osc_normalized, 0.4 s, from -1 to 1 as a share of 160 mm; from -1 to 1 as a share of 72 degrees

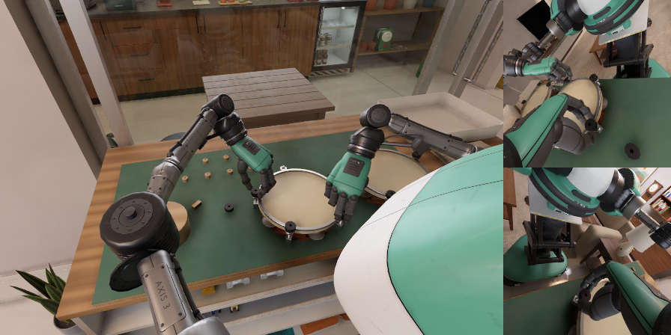R 476 -89 84, -1 -1 -100, -68 73 0, 19, tips 15 30 125, 24 64 126, 7 65 126, -10 40 66, -22 39 60. L 601 104 83, -1 0 -100, 66 75 -1, 20, tips 14 -32 124, 24 -69 126, 5 -65 125, -10 -42 56, -22 -42 51. Base. Camera 112 214 569, 75 -16 -64, -22 -98 -1

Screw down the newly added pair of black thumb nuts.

[-0.012, 0.009, -0.011, -0.005, 0.002, -0.508, 0.97, 0.012, 0.133, -0.050, -0.014, -0.057, -0.028, -0.006, -0.053, -0.029, 0.000, 0.000, -0.017, -0.001, 0.000, -0.017, -0.013, 0.005, 0.053, 0.013, -0.012, 0.503, 0.36, -0.001, 0.046, 0.001, 0.001, -0.023, -0.005, 0.006, -0.041, 0.002, 0.001, -0.007, 0.026, -0.004, 0.004, 0.025, 0.000, 0.000, 0.000]
